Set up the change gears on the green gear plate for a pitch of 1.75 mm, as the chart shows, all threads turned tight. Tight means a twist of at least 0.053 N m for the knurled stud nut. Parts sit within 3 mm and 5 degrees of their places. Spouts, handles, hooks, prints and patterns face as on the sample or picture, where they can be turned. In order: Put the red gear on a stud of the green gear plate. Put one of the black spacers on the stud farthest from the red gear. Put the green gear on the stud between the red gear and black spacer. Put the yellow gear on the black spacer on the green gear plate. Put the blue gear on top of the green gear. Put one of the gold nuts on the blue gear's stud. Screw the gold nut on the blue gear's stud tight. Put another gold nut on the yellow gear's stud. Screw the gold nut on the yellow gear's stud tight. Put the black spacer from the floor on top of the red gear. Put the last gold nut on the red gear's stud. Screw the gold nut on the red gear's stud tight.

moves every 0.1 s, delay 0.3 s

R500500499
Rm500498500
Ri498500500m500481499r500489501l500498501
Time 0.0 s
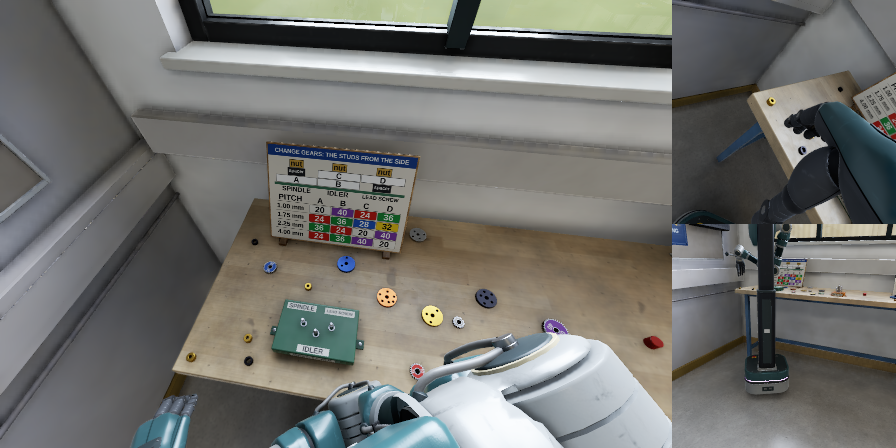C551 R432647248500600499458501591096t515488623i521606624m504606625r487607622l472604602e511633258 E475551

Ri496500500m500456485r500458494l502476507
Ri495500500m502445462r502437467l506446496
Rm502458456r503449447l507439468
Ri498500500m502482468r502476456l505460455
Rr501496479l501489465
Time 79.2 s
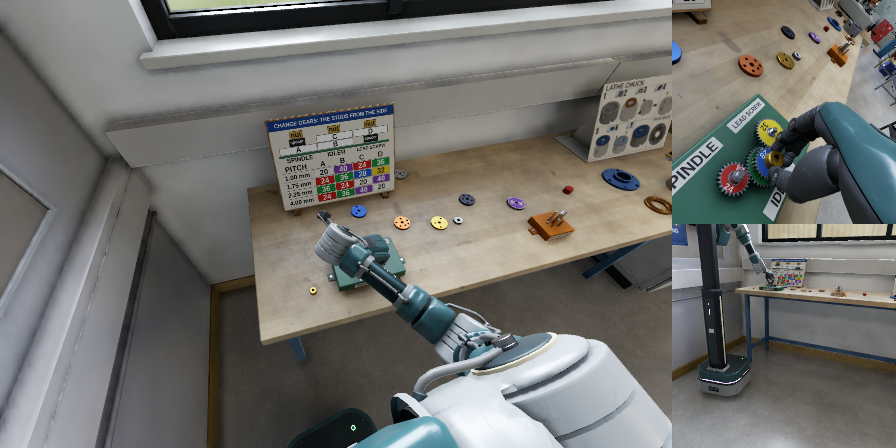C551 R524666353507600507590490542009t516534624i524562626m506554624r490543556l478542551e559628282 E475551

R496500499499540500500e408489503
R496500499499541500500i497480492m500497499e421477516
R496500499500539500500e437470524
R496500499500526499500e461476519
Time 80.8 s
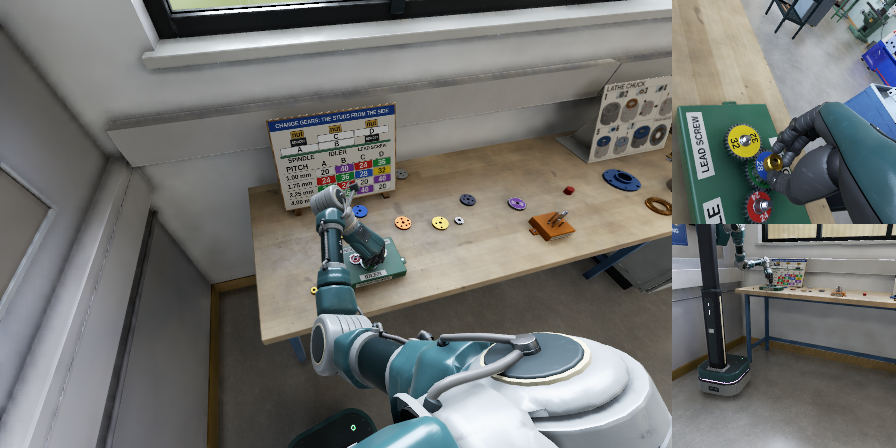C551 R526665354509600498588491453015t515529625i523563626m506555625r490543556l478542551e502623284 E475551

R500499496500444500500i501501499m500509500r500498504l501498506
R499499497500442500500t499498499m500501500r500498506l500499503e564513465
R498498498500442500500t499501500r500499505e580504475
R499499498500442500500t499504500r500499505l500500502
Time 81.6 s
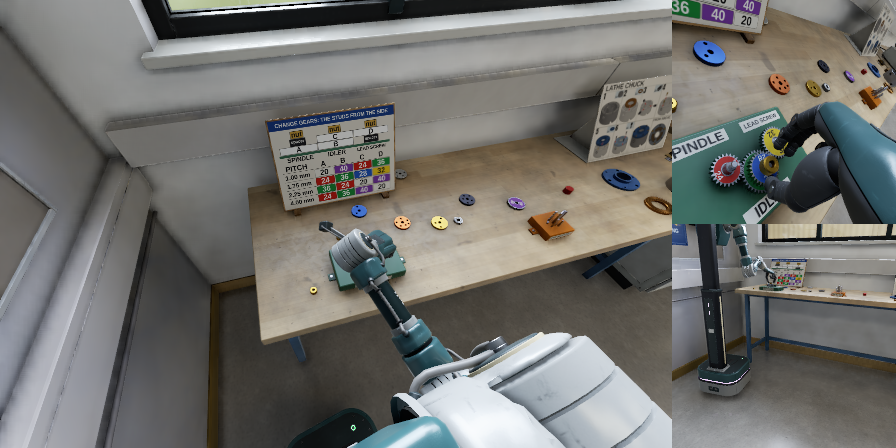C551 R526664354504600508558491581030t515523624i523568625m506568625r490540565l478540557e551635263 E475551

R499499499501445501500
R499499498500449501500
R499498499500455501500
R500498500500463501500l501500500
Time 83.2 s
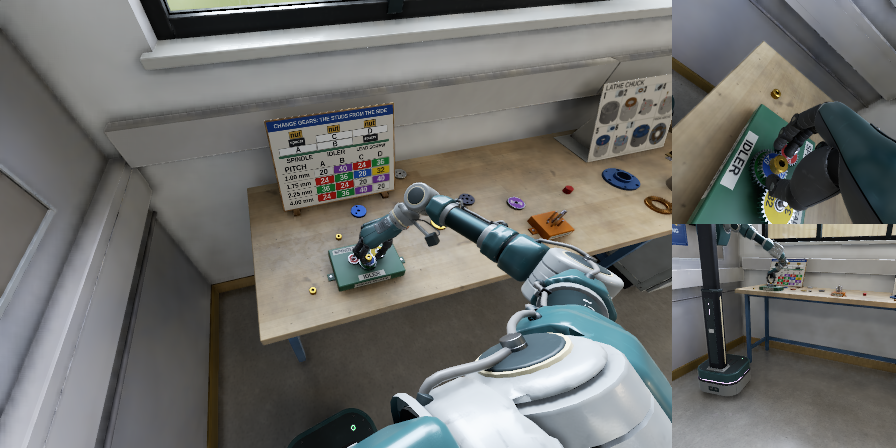C551 R524664354492600496408491463028t515525624i523568625m506568625r490540566l479539559e590597298 E475551

R499500499501442499500e457490531
R499500499501443498500e466480530
R500500500501443498500e473472528
R500501499501445498500e478470525
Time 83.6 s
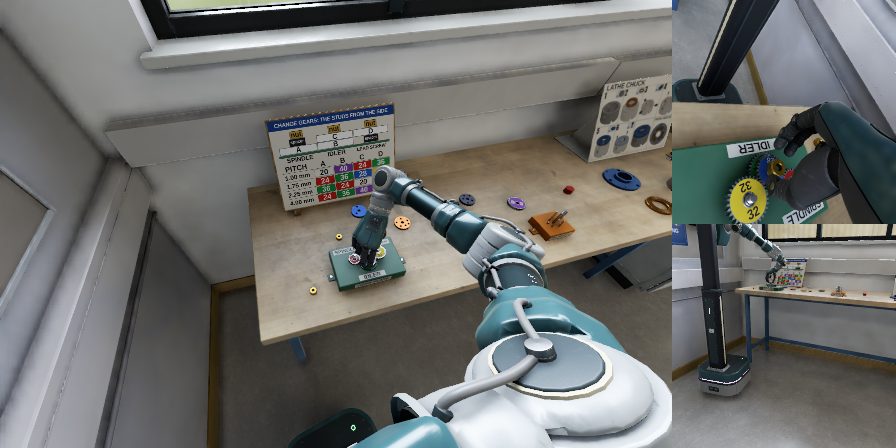C551 R524664353496600492466491406028t515525624i523568625m506568625r490540566l479539559e571599313 E475551

R500501499500451499500e483475518
R500501498500461499500e488481512
R501501498500478499500
R500500498500492500500
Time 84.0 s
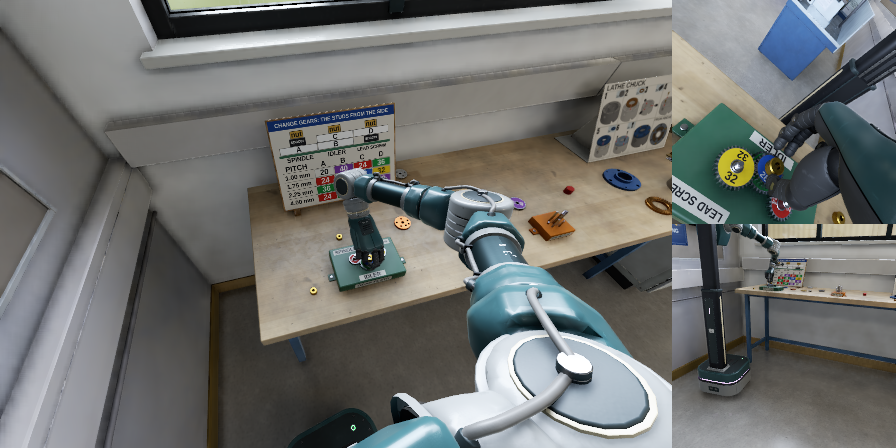C551 R524665353504600493544492411028t515525624i523569625m506568625r490540566l479539559e559588324 E475551

R500500499
hold
hold
Re499505499
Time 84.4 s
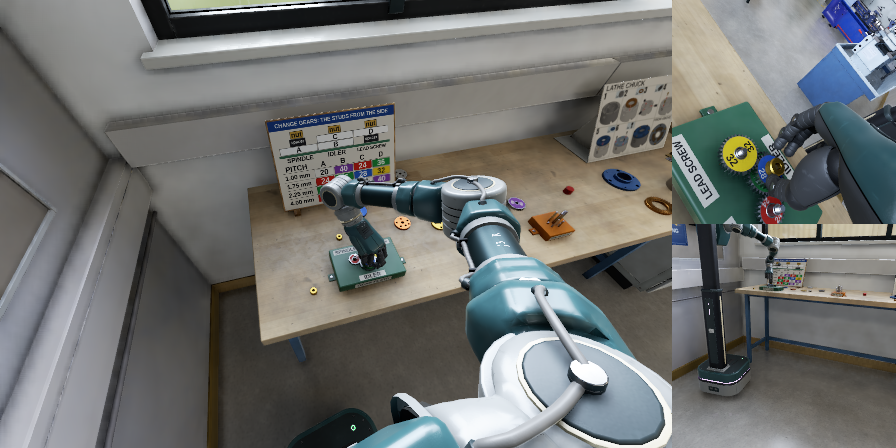C551 R525665353506600494568491427028t515525624i523568625m506568625r490540566l479539559e557584327 E475551

Re500509497
Rt500499500e501510495
R500500497t500504500i500496500m500496500
R499501496
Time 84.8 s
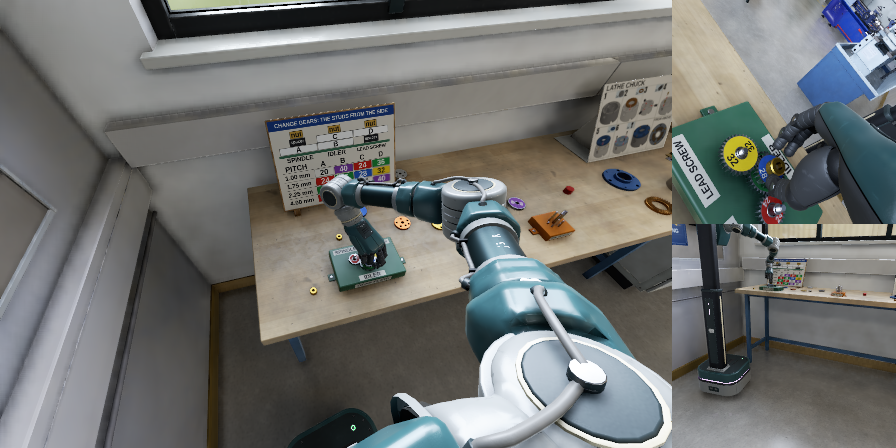C551 R524665353506600493568491427028t515525624i523569625m506568625r490540566l479539559e557584327 E475551

Rt500500501i500496500m500496500
Rt500498500i500496500m500496500
Ri500496500m500496500
Ri500496500m500496500
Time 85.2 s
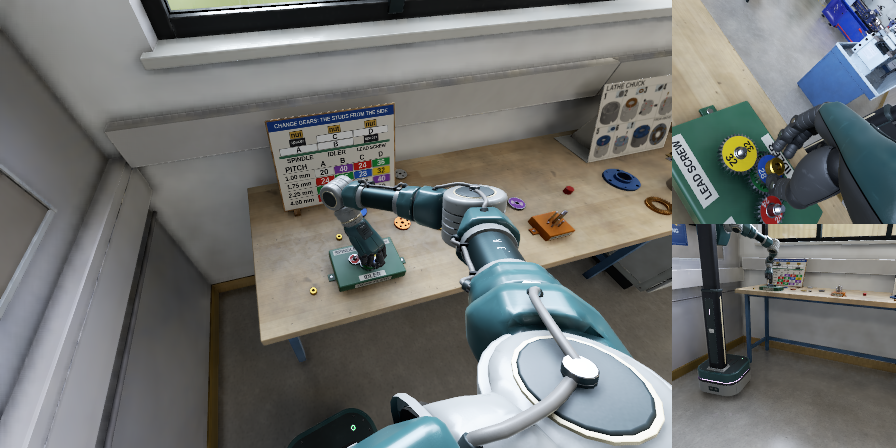C551 R524666353506600494568492427024t515526624i523565625m506565625r490540566l479539559e557587325 E475551

R499499499500509500500i500496500m500496500e498497502
R499499499500522500500i500496500m500496500
R500500499500537500500i500496500m500495500
R501501498500549500500i500495500m500495500e513504494
R501500498500555501500i500495500m500495500
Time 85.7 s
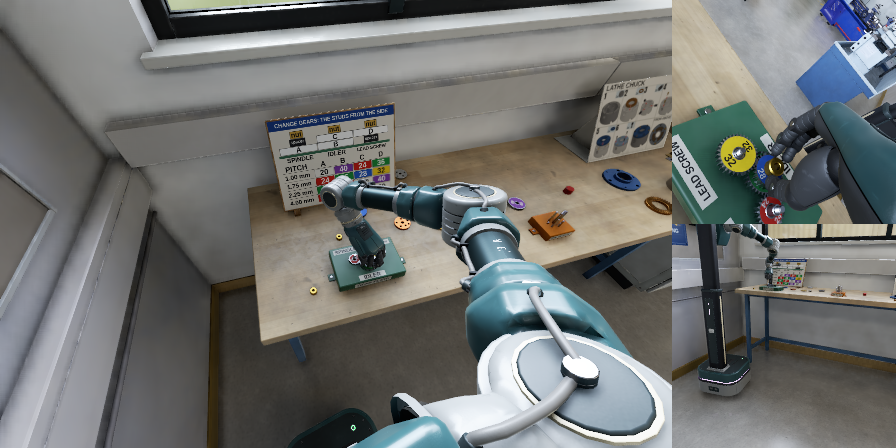C551 R524666353505600493564491424021t515524624i523560625m506560625r490540566l479539559e557586326 E475551

R501499498500556501500i500495500m500498500
R501499498500556501500t500506499i500498499m500498499
R500500499501557500500t501514498i499496498m499494497r500500498l500500498
R500500499501557500500t502521494i498493496m499490494r500500497
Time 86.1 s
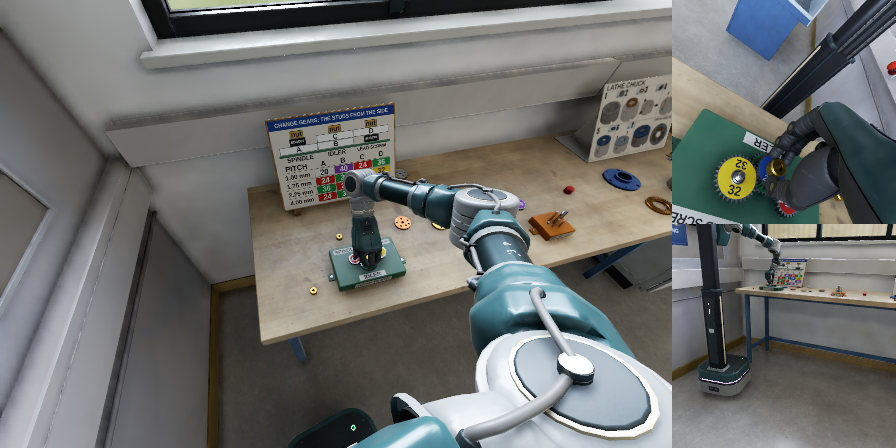C551 R524666352500600491504491400016t515524624i524555626m506555626r490540566l479539559e563587323 E475551

R501500499500557501500t502521494i498492496m499488493l501500497
R502500499500557501500t502521494i498490496m499485493r500500497e546484469
R502500498501557500500r500500497l501501498
R502500498501549500500t502519494m500483492l500500498
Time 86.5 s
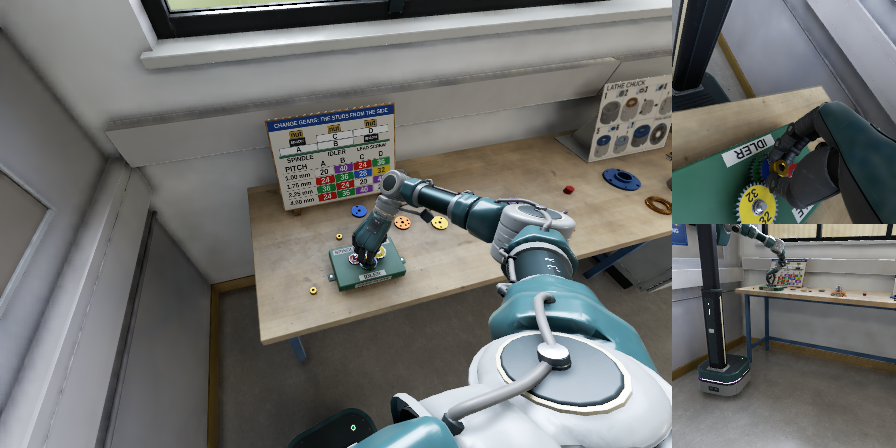C551 R524666353494600494429492430012t515527624i523552625m506556626r491540564l479539558e581588314 E475551

R502500498501536500500t502517495r499500497l500500498
R503501498500528500500m500484492l500500498
R503501497500526499500r500501497l500501498
R504501497501524499500
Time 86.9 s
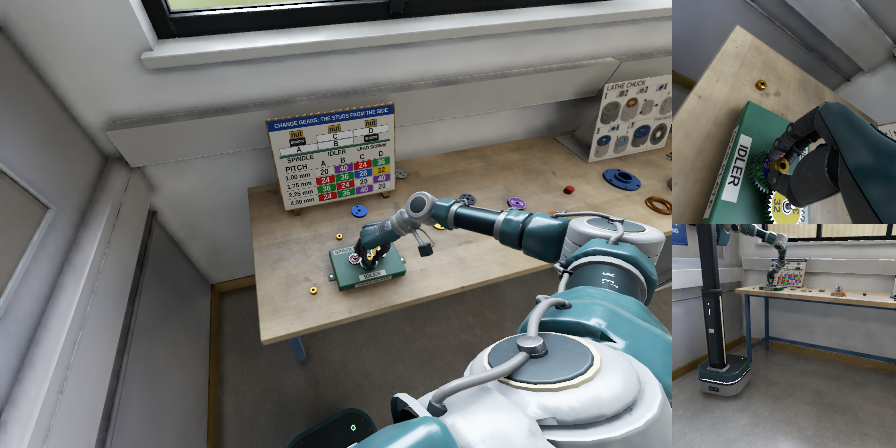C551 R524665354491600500400491501010t515530624i525552625m505558627r491540561l479540555e597580302 E475551

R504501497501520499500m496481491r500501498l500501498
R504501497500517499500m497482492r499501499
R504501497500515499500t503516495m498480490r499501499l500501499
R503501497500515499500
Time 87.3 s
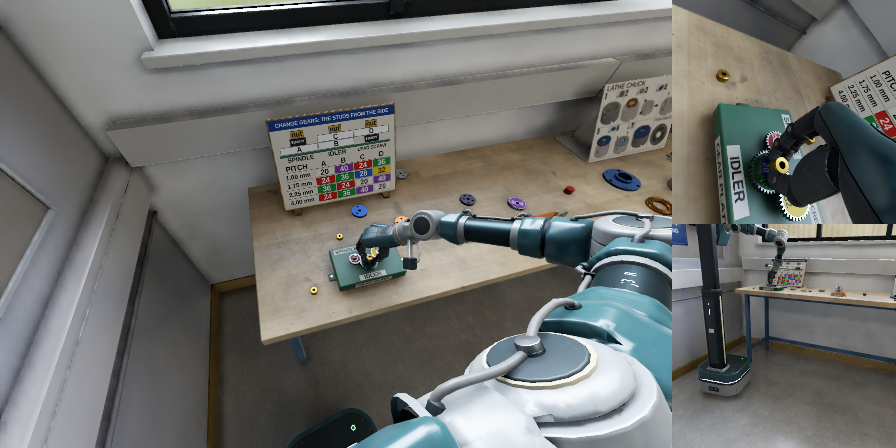C551 R524665354492600503409491539010t515530624i525553625m508559627r490541558l479540553e602575300 E475551

R503501496501515499500t501516495i496488495r500502499
R504501497501515498500
R505501497500515498500
R504501496500521498500t498515495i495486494
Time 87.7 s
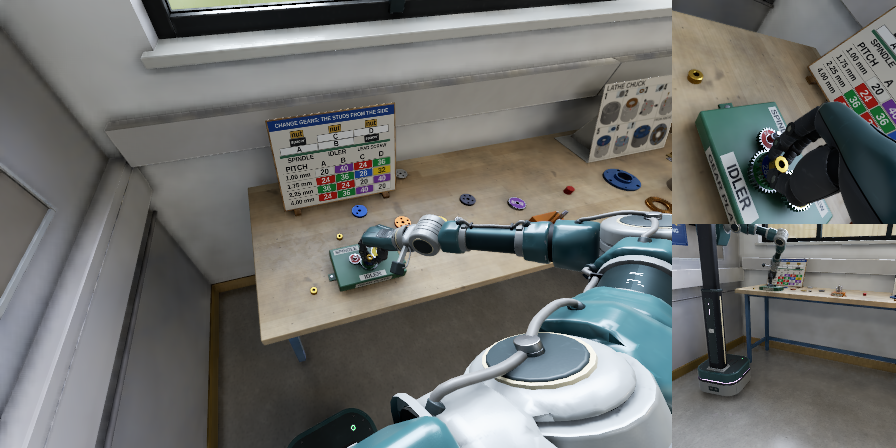C551 R524665354492600504420491560009t517531624i525554625m504557627r490542557l478541551e603574298 E475551

R504501497500531499500e498529482
R504501497501540499500e493541478
R505500497500547498500e482551479
R505500497500553498500t496514495e469558484
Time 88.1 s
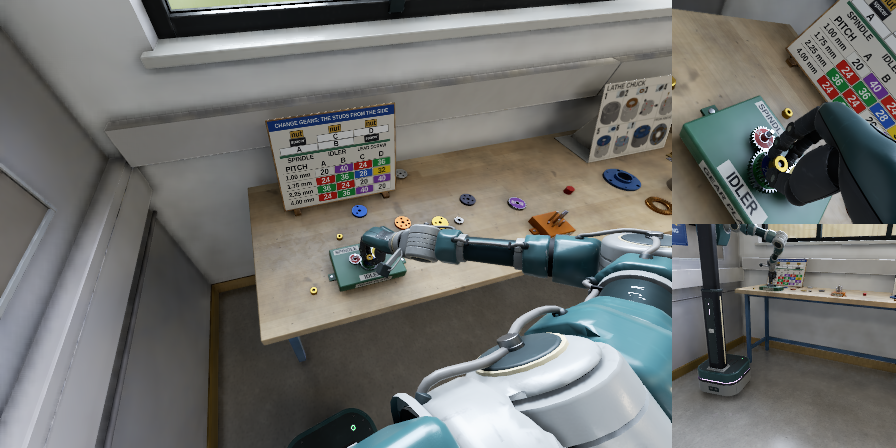C551 R524665354494600506437491577009t518532624i525555626m503556627r490543556l478541551e604580293 E475551

R505500497500557498500e456560489
R504500496500558498500t494515495i497484493m502485491e445557495
R504500495499558498500e438549501
R503499495499556498500t492517494m502487492e435539506
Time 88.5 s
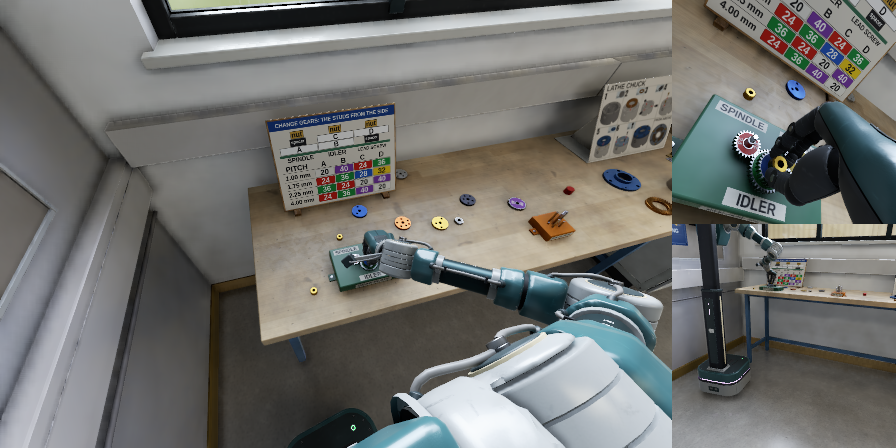C551 R524666354498600508498492600009t519531624i523556626m503554626r490543556l478541551e597601285 E475551

R502499494499544498500e447525507
R502499494499530498500t492519494m500489494
R501499494499521499500i497489496m497489495
R499498496500518499500e460518489
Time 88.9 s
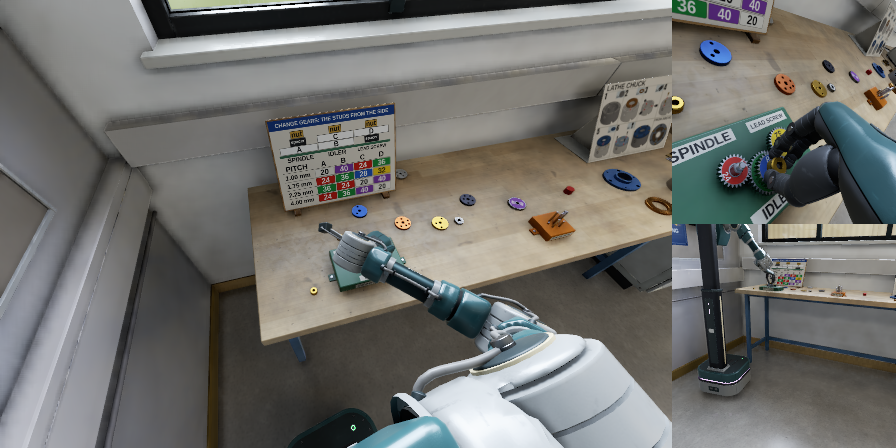C551 R525666354505600507572492569010t519528624i524554625m505553625r490543556l478541551e572621285 E475551

R501499495499518499500i497489495m499488494e446524477
R501499494499518499500e443520478
R501499495499523499500e432512484
R501498495499533499500m500487493e415501492
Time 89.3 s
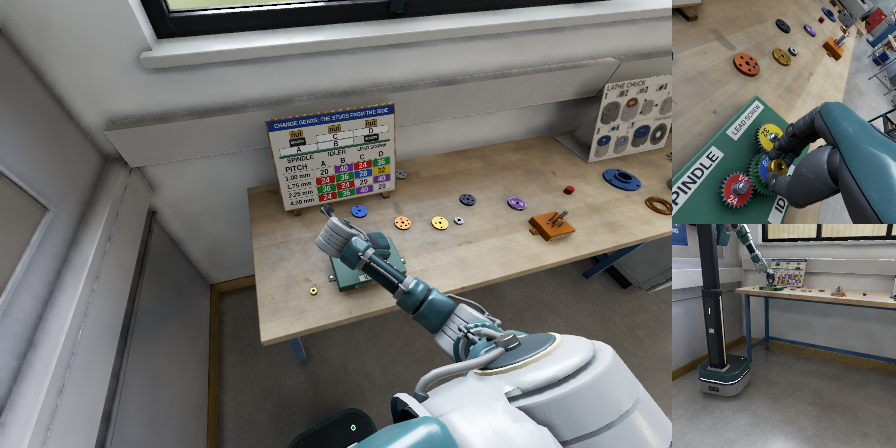C551 R525666354507600505592492538011t515527624i524552625m505554626r490543556l478541551e557627284 E475551

R501498495499541499500e410488504
R500499495499542498500t497522493i497492497e421476517
R499498495498539499500m502487492e439471524
R498498495499525499500e464478519
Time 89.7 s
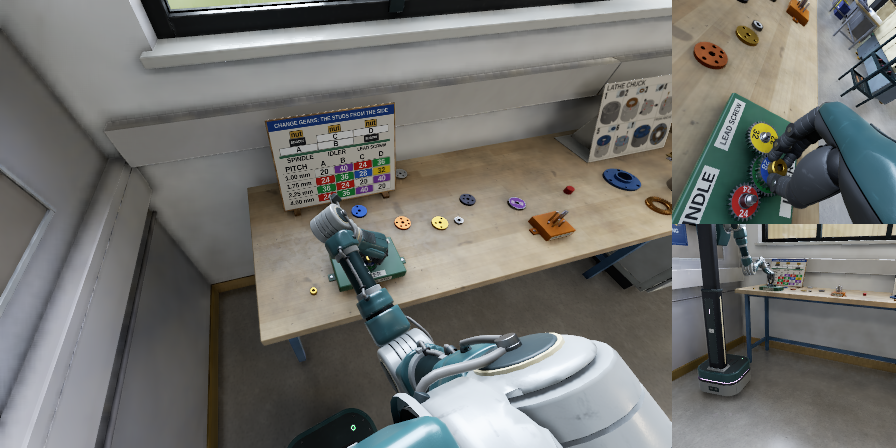C551 R526666355507600501600493503010t514527625i524551624m504554626r490543556l478541551e528633277 E475551

hold
Rt500521493m497489494
hold
Rt503518495i498494497m498491495
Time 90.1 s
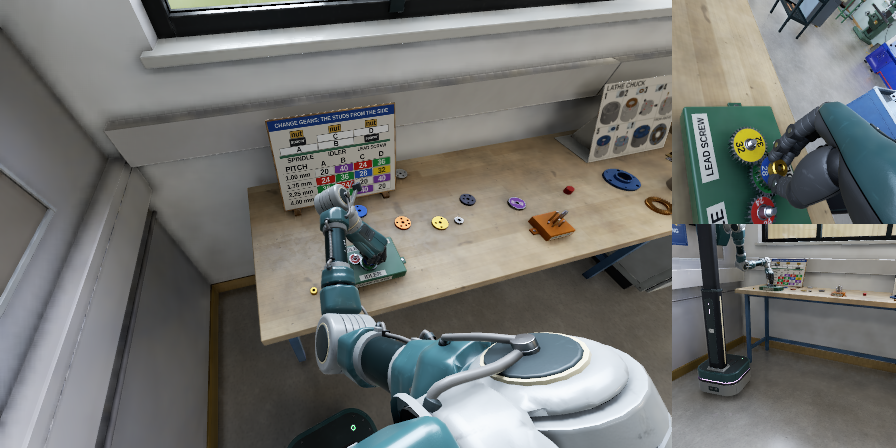C551 R527666354507600496588492452011t512527624i524551625m508555626r490543556l478541551e503623284 E475551

R498498495499500500500t500506499i499498499m501496498
R498497496t499499500i500501500m502500500
R499496497t498498500m501501500
R499496498499498500500t498498500i500501500m501501500
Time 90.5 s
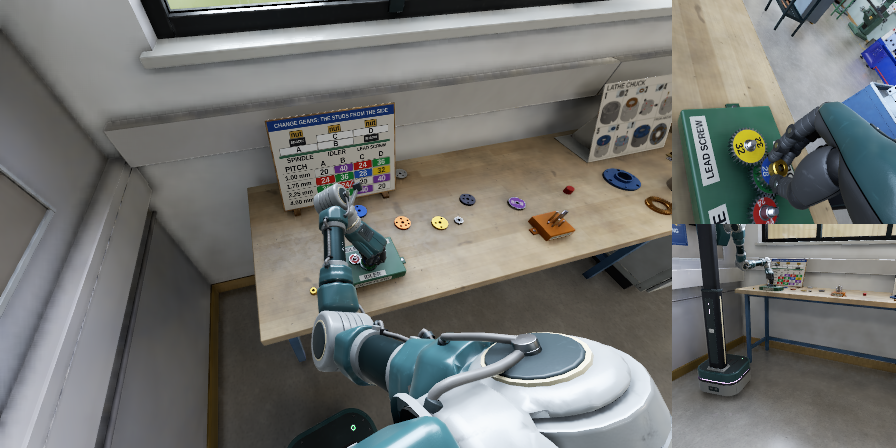C551 R526666354507600497587492451011t511527624i524550625m506555626r490543556l478541551e502623284 E475551

R499495498500487499500t499498499i500501499m501502499e509508492
R499496499501473499500t500496499i500505499m501505499r500500501l500500501e526519481
R500497499501459500500t502494500i501516500m499513499r500497503e551527474
R501498498500449500500t503498501i499515500m499511500r500498506l501498505e572527472
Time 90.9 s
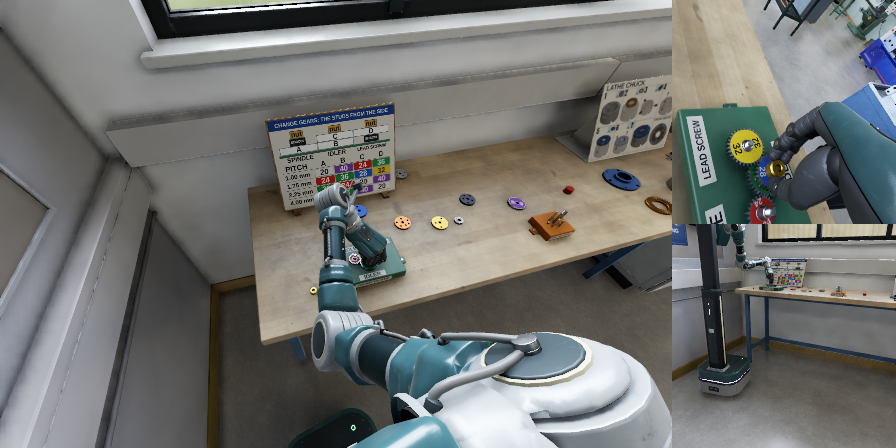C551 R526665354507600496587492451016t511524624i525553625m509557626r490543556l478541551e502623285 E475551

R500499497500444500500t503502501i499510501m498507500r500500504l500499503e576520471
R499499497500443500500t503505500i499502500m498501500r500500503l501497504
R499499497500443501500t502505500r500500502l501498503
R499498498500443501500
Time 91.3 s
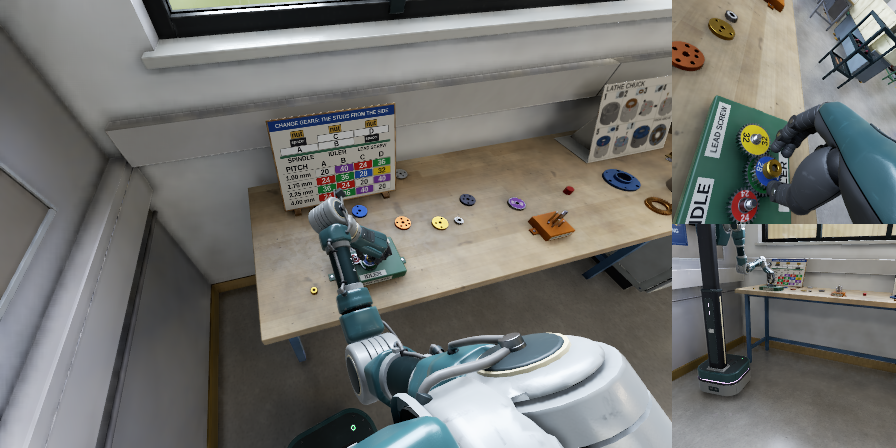C551 R527664355509600501600491504033t512519624i525567625m509568625r490541559l478541553e522633275 E475551

R500498499501443500500r500500502
R501498500501443500500r500500502l500501501
R502499500501443501500r500500502e583465502
R501498501501443501500l500501501
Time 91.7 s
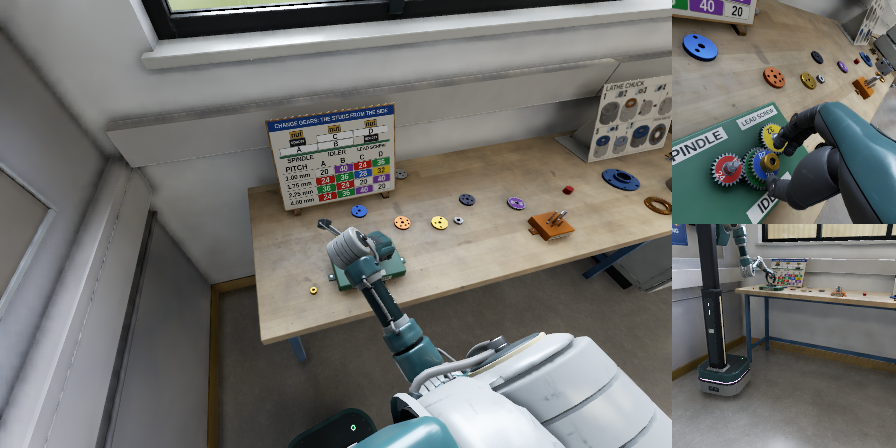C551 R526664354506600506564492577029t515525624i524569625m507569625r490541563l479538558e550636263 E475551

R500498501501446501500r500499501l500500501
R500498501501450501500l500500501
R500497501500456502500
R500496502500464502500
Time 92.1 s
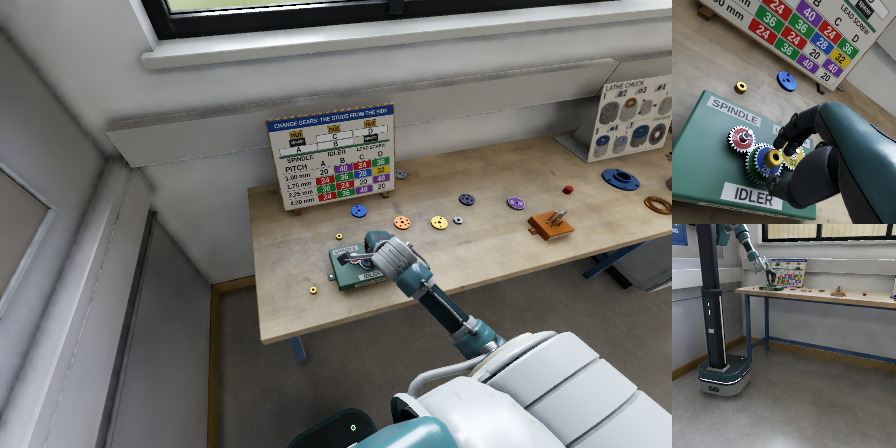C551 R525664354500600508486492599029t515525625i524569625m507569625r490541565l479539559e582622263 E475551

R501497502501469501500
R501497501501470501500
R501497501500470500500
R500497501500468501500
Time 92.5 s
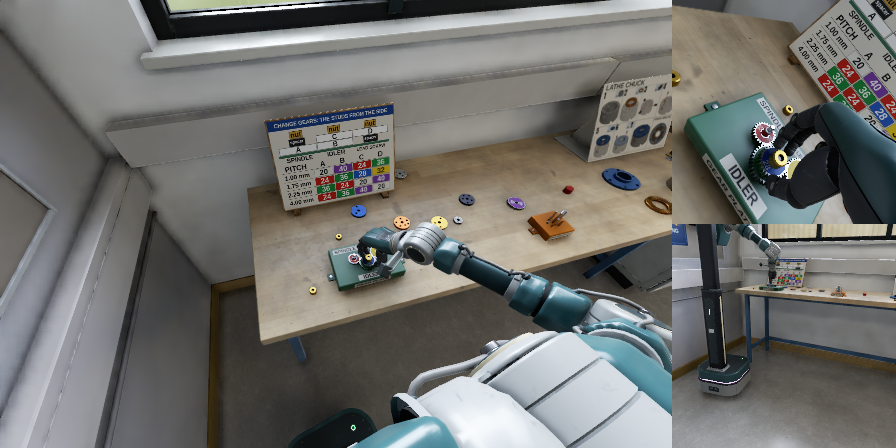C551 R524665353494600505429492570029t515525625i524569625m507569626r490540566l479539559e601597279 E475551

R498498500500466501500m499498500
R497498499500463501500m499498499
R497498499500454501500
R498498499501446501500
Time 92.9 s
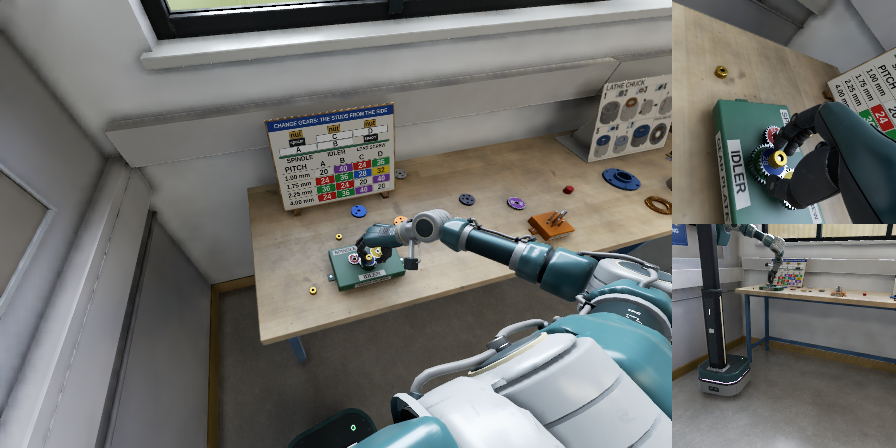C551 R525664354493600502406493532029t515525625i524569625m507569626r490540566l479539560e601589289 E475551

R498498500501443500500m501501500
R498499500500443499500e452503541
R498499499500443499500
R499500499500442499500
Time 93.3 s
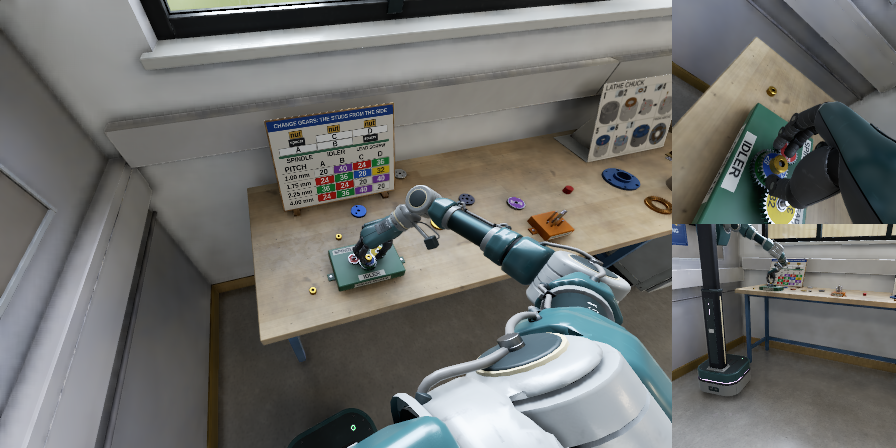C551 R524664354491600497405491469028t515525625i524569625m506567625r490540566l479539560e589598299 E475551

R499500499501442498500e457491530
R499500499501443498500e466480529
R499500500501443498500e473472527
R500501500501446499500e479473522
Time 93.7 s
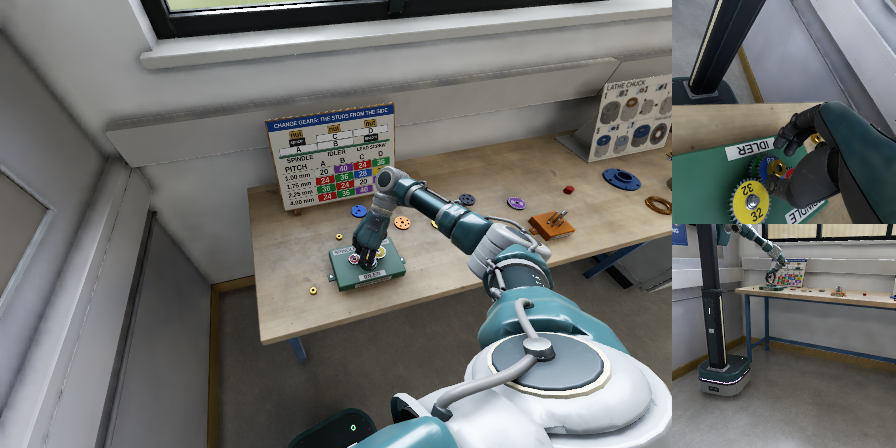C551 R524664353495600492460490409028t515525625i524569625m507568625r490540566l479539560e570598313 E475551

R500501499501452499500e486477516
R500501498500464499500e489482512
R500500498500481499500
R500500499
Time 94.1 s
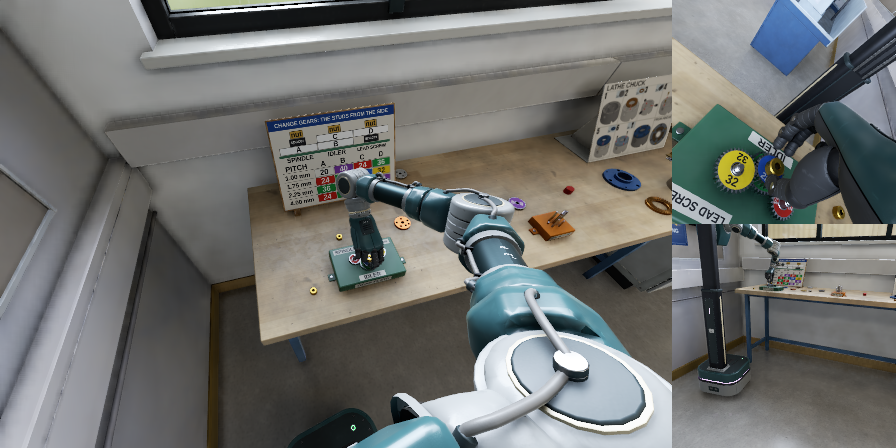C551 R524665353503600492540492409029t515525625i524569625m507569625r490540566l479539560e559588324 E475551

R500500499500500500500
hold
R499500498
Re500505498
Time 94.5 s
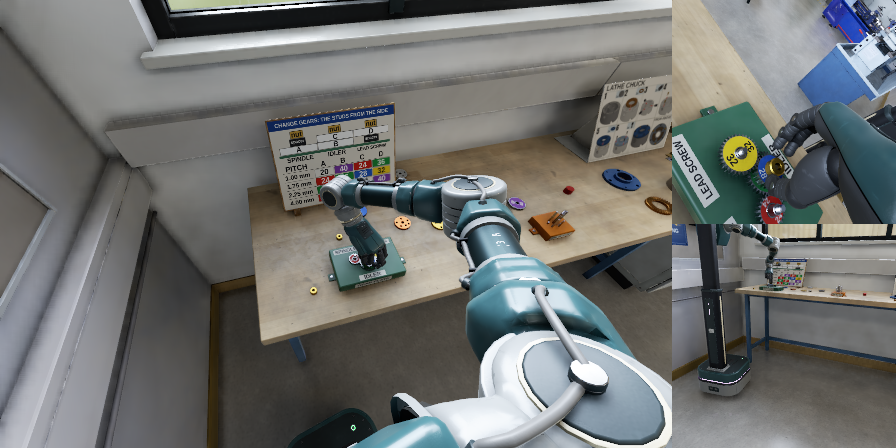C551 R525665353506600494568491427029t515525625i524569625m507569625r490540566l479539560e557583327 E475551

Re501509496
Rt500503500m500499501
R500500497t500506500i500496501m500496501
R498500497t500503500i500496500m500495500
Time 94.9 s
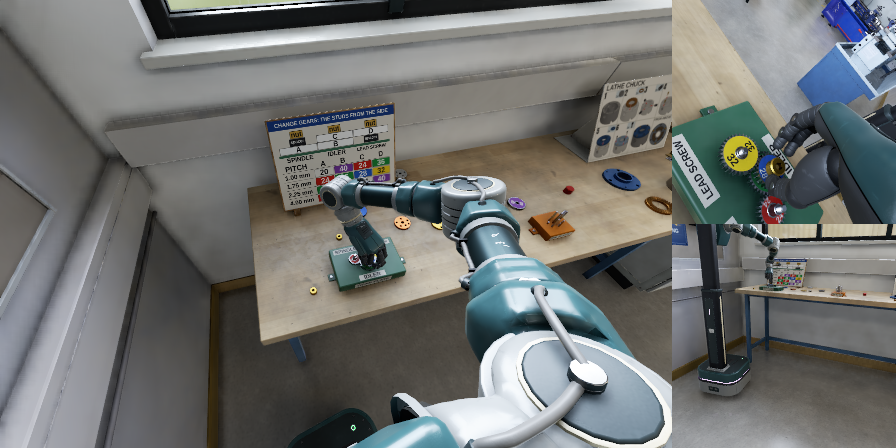C551 R524666353506600494567491427029t515525625i524569625m507569625r490540566l479539560e557584327 E475551

Rt500500499i500495500m500494499
R499500497i500494500m500494500
Rm500495500
R500500498500501500500i500495500m500495500
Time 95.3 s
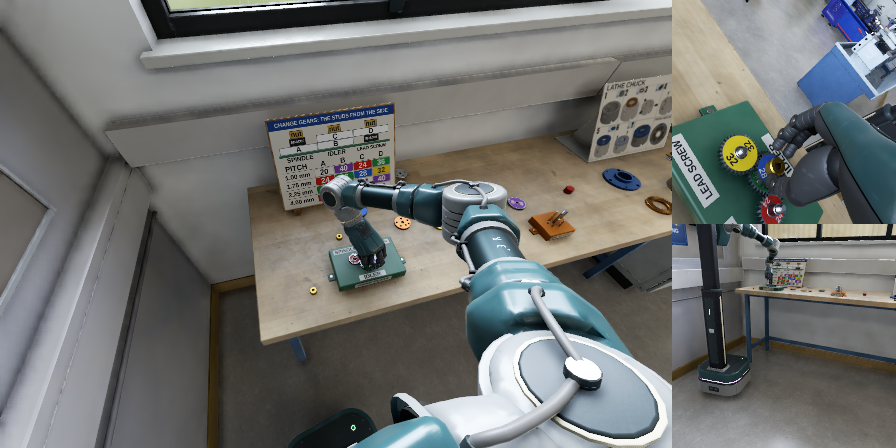C551 R524666353506600494567491427024t515527625i524566626m507565626r490540566l479539560e557586326 E475551

R500500499500511500500t499500501i499494500m500494500
R500499499500525500500t499500500i500494500m500495500e501500499
R500499498500540500500i500494500m500495500
R501500498500550501500t501505499i500498499m500498499
